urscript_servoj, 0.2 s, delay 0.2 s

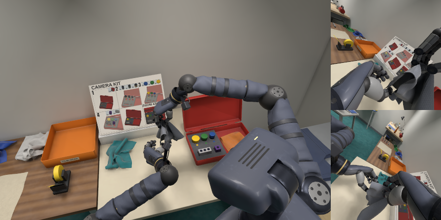R joints 117 21 -98 80 121 -60 -11, 551 34 333, 0 0 -100, 36 93 0, 0, tips 17 49 120, 24 59 125, 4 54 123, -13 52 122, -28 54 109. L joints 59 37 -68 133 2 -95 148, 544 75 237, 71 -58 -41, -63 -77 0, 24, tips 15 -27 124, 21 -66 125, 4 -66 125, -13 -67 122, -28 -69 109. Torso joints 647. Base. Camera -77 249 977, 72 -26 -64, -39 -92 -7
servoj([2.0346, 0.3623, -1.7037, 1.3993, 2.1095, -1.0423, -0.1973]) # right
rq_move(255) # right
set_thumb([0.017, 0.049, 0.120]) # right
set_index([0.024, 0.059, 0.125]) # right
set_middle([0.004, 0.054, 0.123]) # right
set_ring([-0.013, 0.052, 0.122]) # right
set_little([-0.028, 0.054, 0.109]) # right
servoj([1.0319, 0.6387, -1.1853, 2.3212, 0.0278, -1.6575, 2.5763]) # left
rq_move(191) # left
set_thumb([0.015, -0.027, 0.124]) # left
set_index([0.021, -0.066, 0.125]) # left
set_middle([0.004, -0.066, 0.125]) # left
set_ring([-0.013, -0.067, 0.122]) # left
set_little([-0.028, -0.069, 0.109]) # left
set_torso([0.647])
set_base([0.000, 0.000, 0.0000])

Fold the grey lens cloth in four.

set_thumb([0.019, 0.071, 0.108]) # right
set_index([0.020, 0.040, 0.117]) # right
set_middle([0.005, 0.049, 0.121]) # right
set_little([-0.028, 0.054, 0.110]) # right
rq_move(204) # left
set_thumb([0.015, -0.031, 0.124]) # left
set_index([0.021, -0.061, 0.125]) # left
set_middle([0.004, -0.062, 0.125]) # left
set_ring([-0.013, -0.062, 0.122]) # left
set_little([-0.028, -0.064, 0.109]) # left
set_base([0.000, 0.000, 0.0003])
